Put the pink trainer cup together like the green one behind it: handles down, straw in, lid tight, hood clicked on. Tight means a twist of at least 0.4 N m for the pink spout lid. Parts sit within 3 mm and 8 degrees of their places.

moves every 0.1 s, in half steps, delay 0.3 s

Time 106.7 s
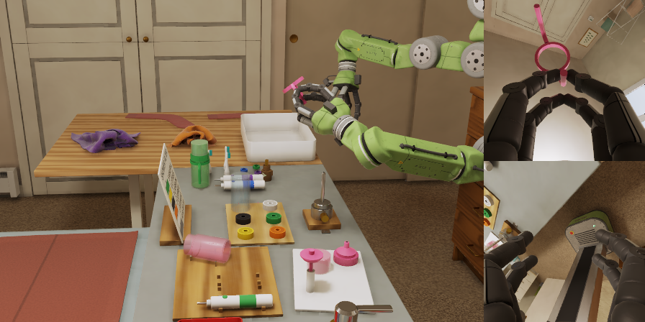C520 R588633718495592460570532564078t518453647i518547647m482547647r482454646e643574687 L537584594449470580421553469003t518508646i518489646m482495645r482505645e644614554

R535510597538538475500
R524504563527524484500
hold
hold
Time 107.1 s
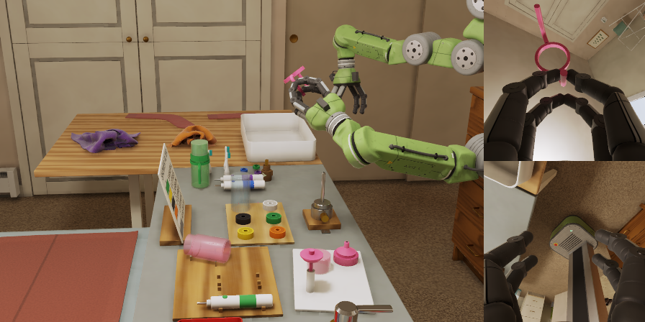C520 R596635740509598483589499545078t518453647i518547647m482547647r482454646e640574693 L537582595451466581421556476003t518508646i518489646m482495645r482505645e643614554

L500502496
R501500498
hold
L504502498
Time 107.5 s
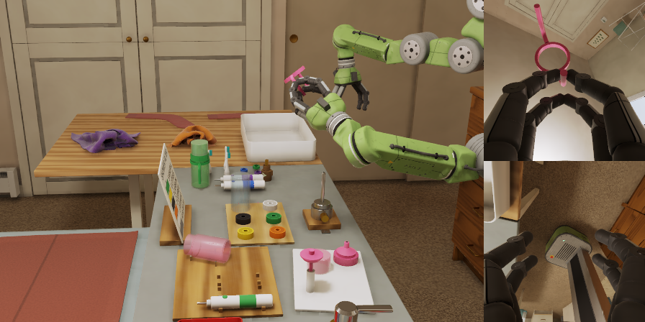C520 R598635746513599490592492539078t518453647i518547647m482547647r482454646e639574693 L537582595451466581421556476003t518508646i518489646m482495645r482505645e643614554

hold
hold
L502502497
hold
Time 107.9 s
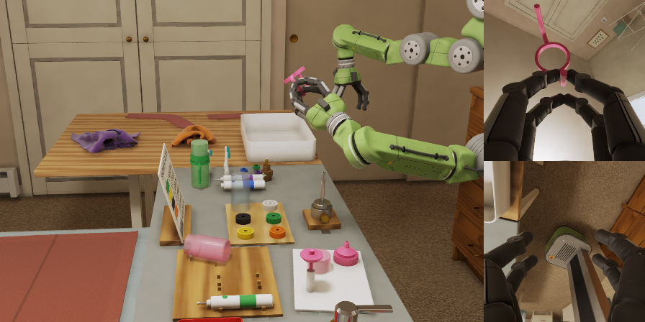C520 R597635746513599490592492539078t518453647i518547647m482547647r482454646e639574693 L537582595451466581421556476003t518508646i518489646m482495645r482505645e643614554

hold
B501501502
B505506510
B510512521
B516519532
B521525542
L495504490 B526531552
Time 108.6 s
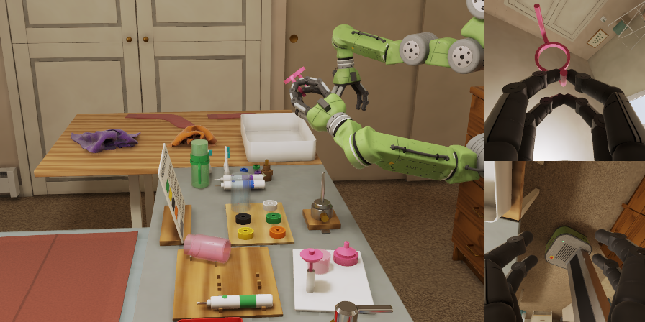C520 R594636744513599490591492540078t518453647i518547647m482547647r482454646e634574690 L536582592450466580421556474003t518508646i518489646m482495645r482505645e642614551

B529536561
B532541568
B535544574
B536547578
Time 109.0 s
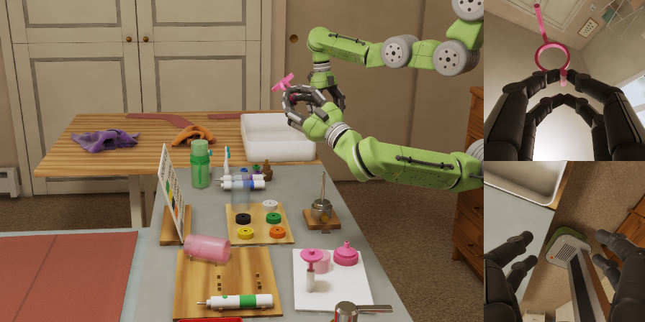C520 R564635721514599492585492552078t518453647i518547647m482547647r482454646e610574671 L527582562440466572426556464003t518508646i518489646m482495645r482505645e637614535

B537548580
B538550581
B538549582
B536548580
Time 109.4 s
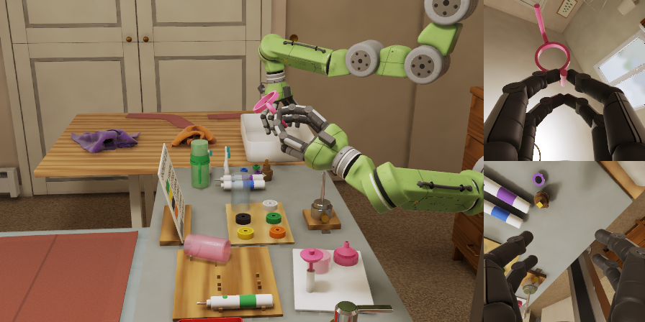C520 R523636676516599495572492569078t518453647i518547647m482547647r482454646e578574636 L521582513426467558435556449003t518508646i518489646m482495645r482505645e636614509

B535545576
B533542570
B530538564
B527534557
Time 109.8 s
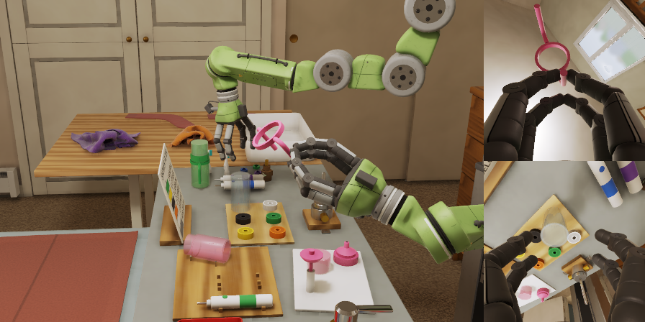C520 R488635611517599500551491585078t518453647i518547647m482547647r482454646e554574593 L529583453413466536451556434003t518508646i518489646m482495645r482505645e639614483

B523528547
B518522537
B513515527
B508509516
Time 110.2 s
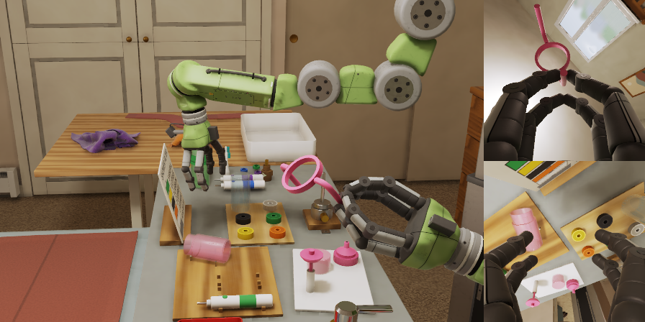C520 R476635570516599503537491592078t518453647i518547647m482547647r482454646e543574559 L541582420409466523461556427003t518508646i518489646m482495645r482505645e646614465

hold
hold
hold
hold
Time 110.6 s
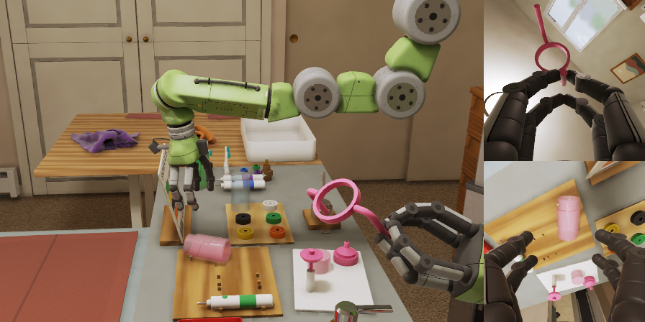C520 R473635550516599504531491595078t518453647i518547647m482547647r482454646e541574548 L548582405407466516466556425003t518508646i518489646m482495645r482505645e649614460

L502504497502500501500
hold
hold
hold
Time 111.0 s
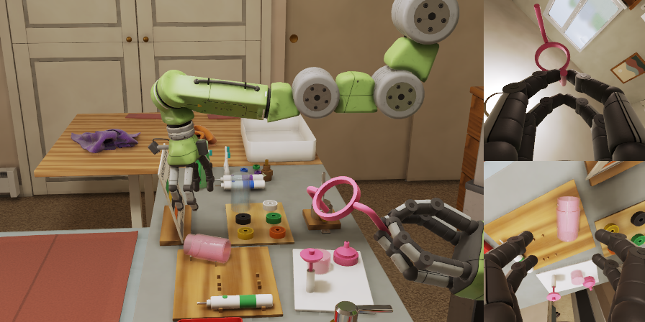C520 R473635552516599503531492595078t518453647i518547647m482547647r482454646e540574548 L547582407407466516466556424003t518508646i518489646m482495645r482505645e649614460

hold
hold
R508530505t500502500i500499500m500499500r500501500
R512560508502502501500t500504500i500495500m500495500r500506500
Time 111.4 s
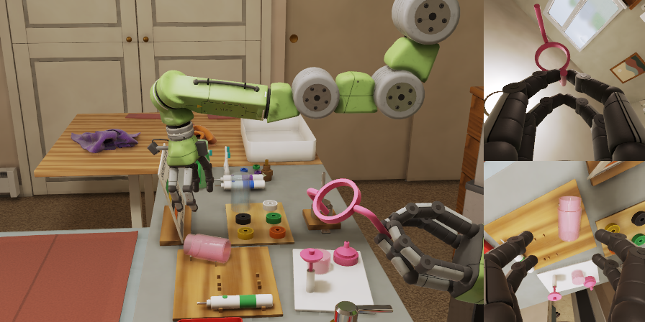C520 R473635551516599503531492595078t518453647i518547647m482547647r482454646e541574548 L548582406407466516466557425003t518508646i518489646m482495645r482505645e649614460

R515576510t500512499i500483499m500483499r500517499
R515574510501502503500t500503500i500495500m500495500r500505500
R517574511501502503500t500497500i500503500m500503500r500496500
R517574511501502503500
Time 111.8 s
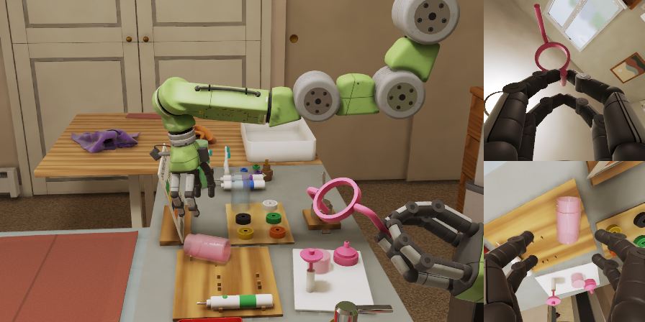C520 R474643553516599504532491594073t518456647i518545647m482545647r482456646e542579549 L548582406407466516466557425003t518508646i518489646m482495645r482505645e649614460

R515570510t500496500
R513568506
R509558504
R508546503t500503500i500497500m500497500r500503500
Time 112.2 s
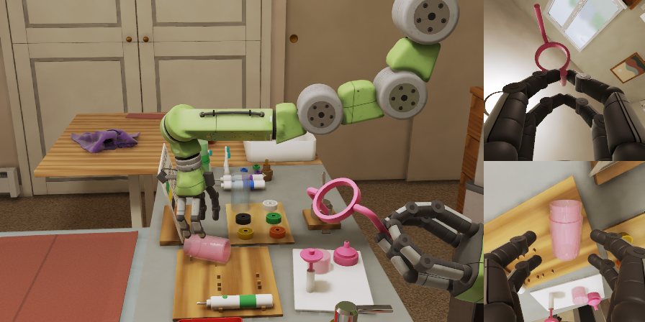C520 R477659555515599504533491594072t518455647i518543647m482543647r482457646e544586549 L548582406407466516466557425003t518508646i518489646m482495645r482505645e649614460

R506526502t500509500i500492500m500491500r500509500
Rt500512500i500488500m500488500r500512500
Rt500512500i500488500m500488500r500512500
Rt500506499i500490499m500490499r500510499
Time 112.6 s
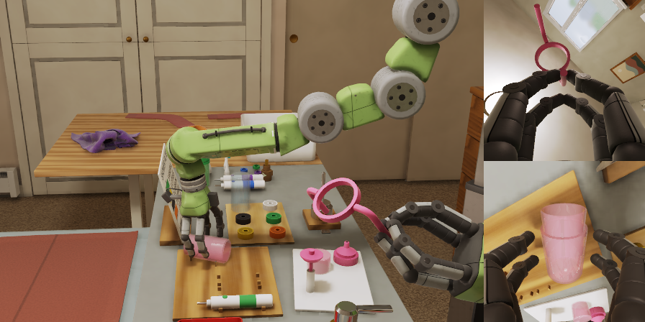C520 R479670556515599504533491594071t518456647i518544647m482544647r482456646e544589550 L548582406407466516466557425003t518508646i518489646m482495645r482505645e649614460

Rt500515497i500478495m500478495r500522495
Rt500524492i500465488m500465488r500535488
Rt500525492i500464487m500463487r500537487
Rm500464488r500536488
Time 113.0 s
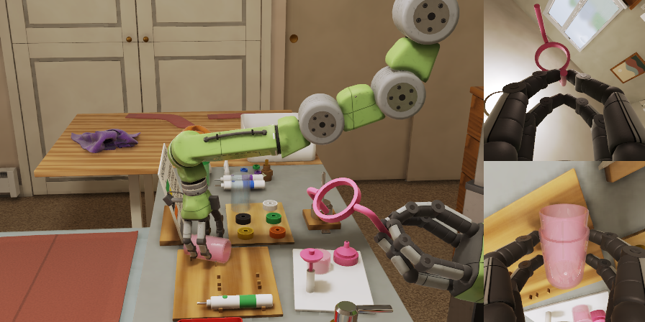C520 R479670556515599504533491594054t518465647i518535647m482535647r482465646e544589550 L548582406407466516466557425003t518508646i518489646m482495645r482505645e649614460

hold
hold
Rt500524493
hold
R503500499
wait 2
R503498499
hold
R503494499
R503470499t500523494i500466489m500466489r500534489e506498499
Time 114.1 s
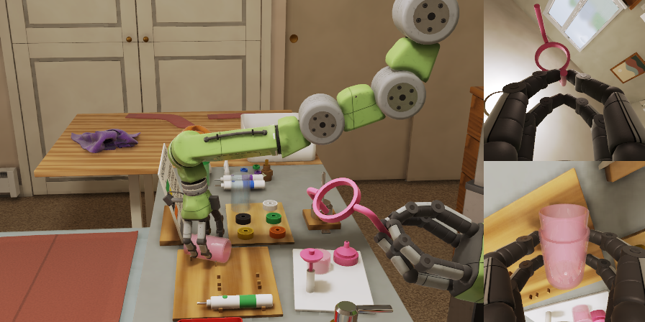C520 R479670556515599504533491594053t518466646i518535646m482534646r482466646e545589550 L548582406407466516466557425003t518508646i518489646m482495645r482505645e649614460

R503444499
R509432489497498498500
R520432477492492495500
R541440455483482489500t500522494i500467490m500467490r500533490
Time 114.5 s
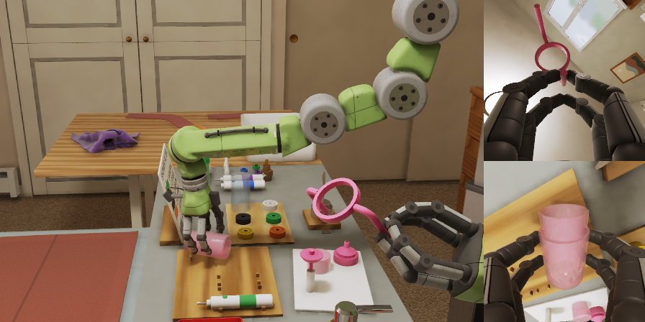C520 R479664556514599504533491594053t518466646i518535646m482534646r482466646e546588550 L547582406407466516466557425003t518508646i518489646m482495645r482505645e649614460

R560450434474472485500
R569454419468468484500
R570454417465466484500
R573454416462466485500
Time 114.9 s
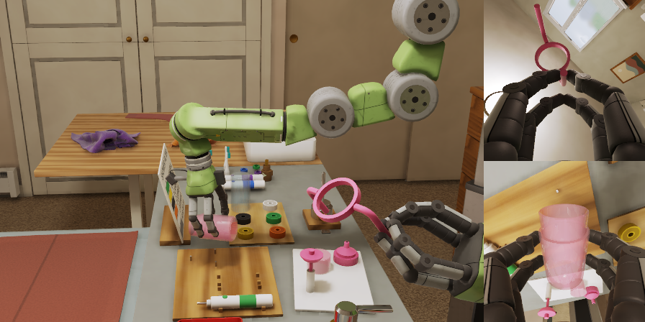C520 R487651547520598495522501598053t518466646i518535646m482534646r482466646e551584548 L548582406407466516466557425003t518508646i518489646m482495645r482505645e649614460

R573456416461468487500
R572456415460468488500
R570456414458468492500e530480491
R569456411455470492500e530496491
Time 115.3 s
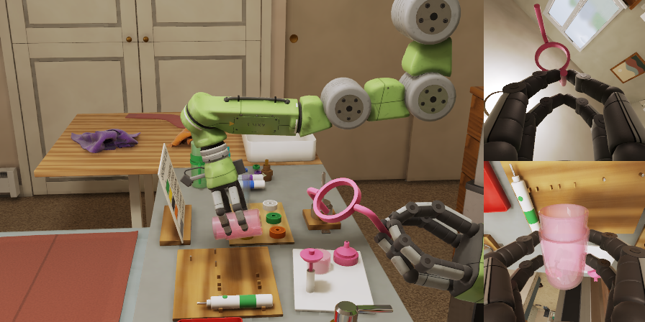C520 R501641529532592477499524597053t518466646i518535646m482534646r482466646e558578546 L548582406407466516466557425003t518508646i518489646m482495645r482505645e649614460

R565458411454470494500e525502490
R561458409451468495500e521500490
R558460407450470496500e516502489
R558458404446472499500e516510489 Le498498499
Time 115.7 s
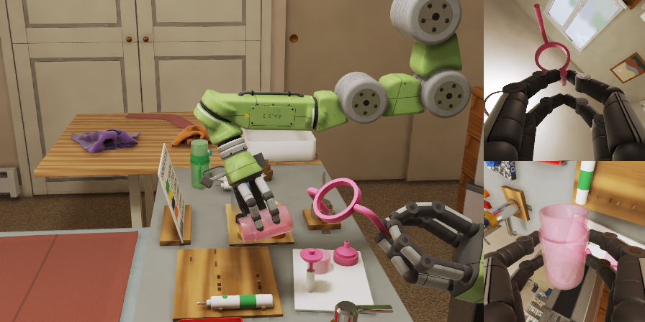C520 R515631510542581459480552583053t518466646i518535646m482534646r482466646e565576544 L548582406407466516466557425003t518508646i518489646m482495645r482505645e648614460

R556460403444474502500e519524489 Le498496499
R556460403444476506500e523536491 Le498494499
R554462402444480506500e523540491 Le498494499
R551462399442484508500
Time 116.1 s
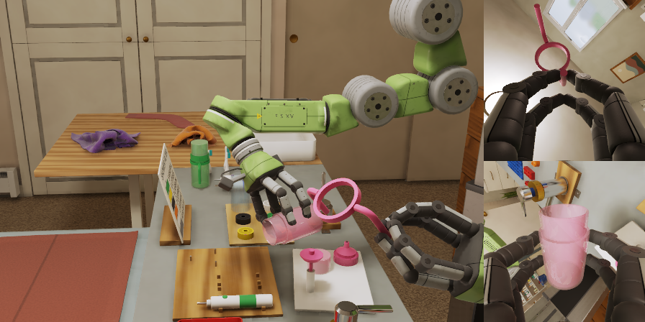C520 R527622490552563443465577553053t518466646i518535646m482535646r482466646e570579542 L548582406407466516466557425003t518508646i518489646m482495645r482505645e648613460

R547466397442486508500
R542470394441486510500
R537474391440488511500
R533476390439494513500
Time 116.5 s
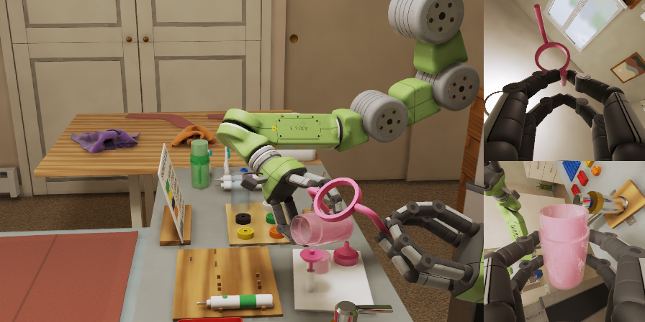C520 R538613468558542430455588515053t518466646i518535646m482535646r482466646e574587540 L548582406407466516466557425003t518508646i518489646m482495645r482505645e649613460

R532476388441498514500
R534476389441500514500
R532474392443504515500
R517472411455506511500
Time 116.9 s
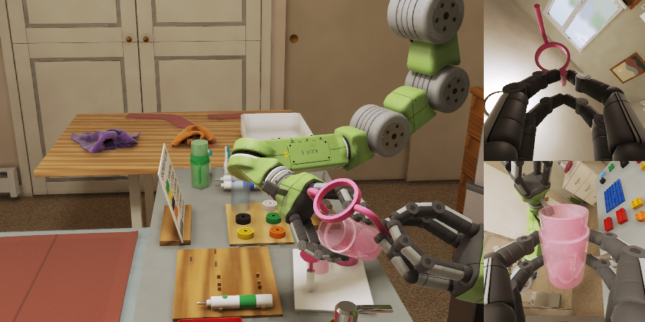C520 R545607445560516422447581475053t518466646i518535646m482535646r482466646e573593534 L548582406407466516466557425003t518508646i518489646m482495645r482505645e649613460

R501470436468506508500
R485464461482504505500
R473462480
R466458490
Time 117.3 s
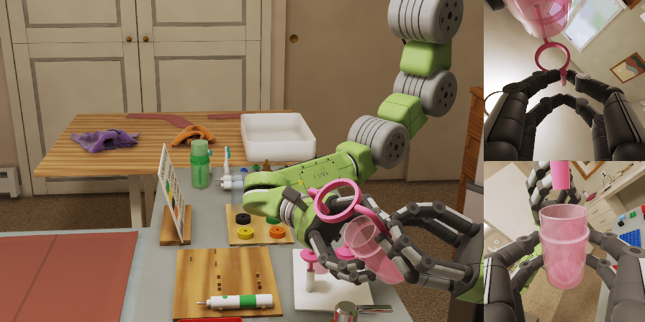C520 R548600426559495419440564452053t518466646i518535646m482535646r482466646e570595527 L548582406407466516466557425003t518508646i518489646m482495645r482505645e649613460

R467462493
R479476496
hold
R502500501
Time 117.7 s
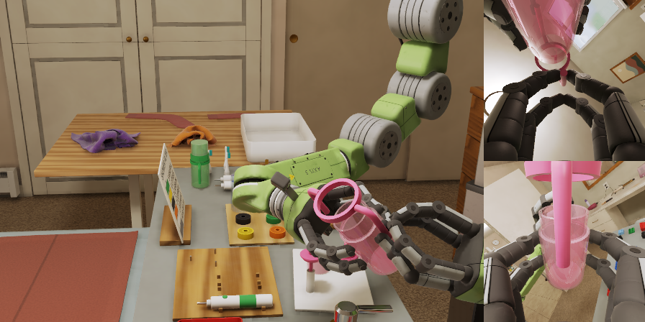C520 R542591423558493419439562451053t518466646i518535646m482535646r482466646e565592523 L548582406407466516466557425003t518508646i518489646m482495645r482505645e649613460

hold
hold
hold
R501502503
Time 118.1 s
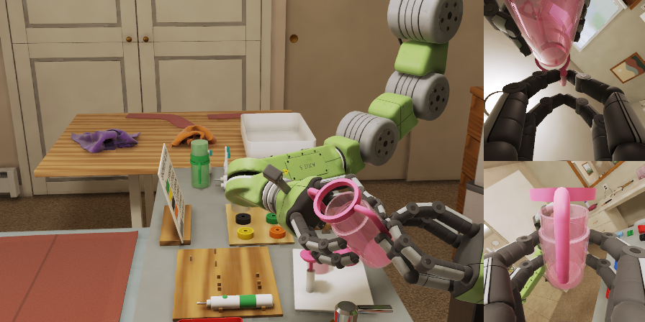C520 R541590422558493419439563451053t518466646i518535646m482535646r482466646e564591522 L548582406407466516466557425003t518508646i518489646m482495645r482505645e649613460

hold
R502502504
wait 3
B499498498
B496494490
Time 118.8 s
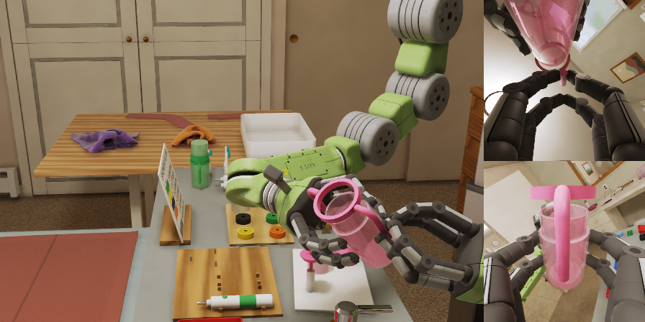C520 R541591423558493419439563451053t518466646i518535646m482535646r482466646e564591523 L548582406407466516466557425003t518508646i518489646m482495645r482505645e649613460

B490487479
B485479467
B479471457
B475466447
B470461439
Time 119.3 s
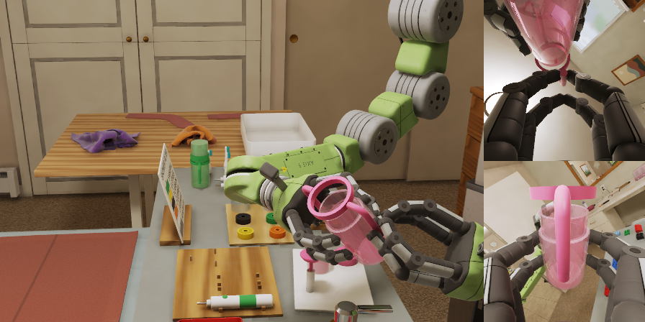C520 R537591429555493417437563454053t518466646i518535646m482535646r482466646e565591533 L543583413408466520463557427003t518508646i518489646m482495645r482505645e645613466

B467457432
B464453426
B461451421
B460450419
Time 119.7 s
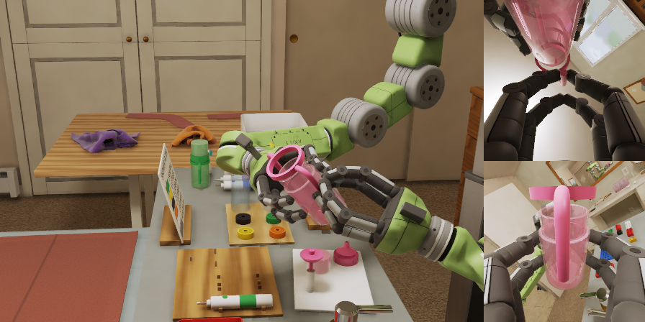C520 R524591467541493409431563464053t518466646i518535646m482535646r482466646e568591566 L527583450412466534452557433003t518508646i518489646m482495645r482505645e636613486

B459449418
B460449419
B461451421
B463453424
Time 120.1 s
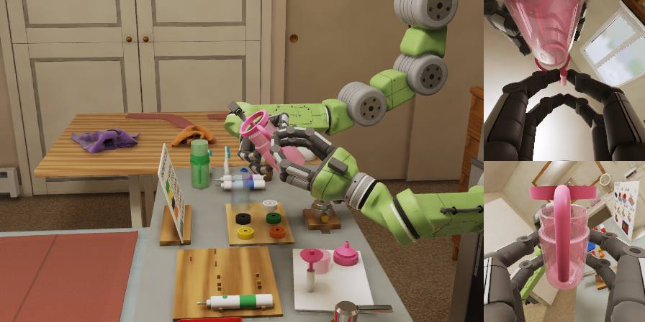C520 R516591521519493402424563481053t518466646i518535646m482535646r482466646e582591608 L516582504423466553438557446003t518508646i518489646m482495645r482505645e630613514

B466457430
B470461438
B474466446
B479471455
